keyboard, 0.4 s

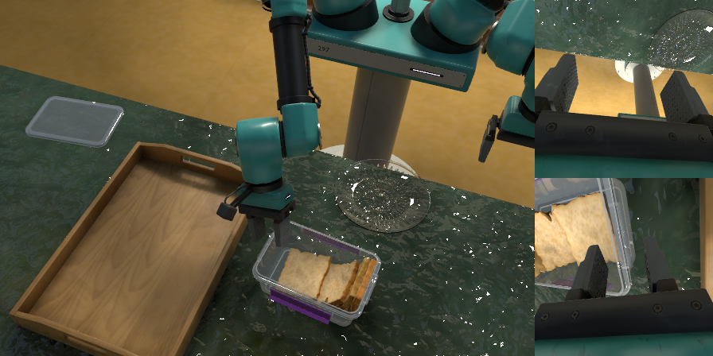R 13 852 593, 12 89 -44, -85 32 42, 42. L 416 646 604, 0 100 0, -93 0 36, 94. Camera 1687, 1 76 65, 100 -1 0

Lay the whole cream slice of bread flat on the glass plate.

R> d1 f6 s2
